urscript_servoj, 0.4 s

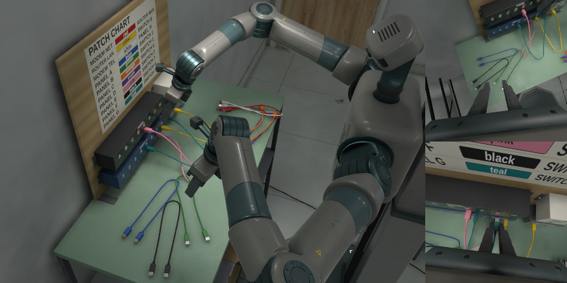R joints 104 16 -104 88 -99 74 -106, 735 -22 160, 40 0 -92, 0 -100 0, 14. L joints 132 73 -108 135 -81 82 -134, 474 335 262, 36 -10 -93, -27 -96 0, 36. Torso joints 633. Base. Camera 211 977 1054, 24 -70 -67, -94 -34 2
servoj([1.8194, 0.2730, -1.8092, 1.5276, -1.7215, 1.2854, -1.8431]) # right
rq_move(227) # right
servoj([2.3040, 1.2654, -1.8782, 2.3538, -1.4210, 1.4359, -2.3308]) # left
rq_move(183) # left
set_torso([0.633])
set_base([0.000, 0.000, 0.0000])

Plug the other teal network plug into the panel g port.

servoj([1.8117, 0.2608, -1.8060, 1.4741, -1.7136, 1.2804, -1.8843]) # right
rq_move(255) # right
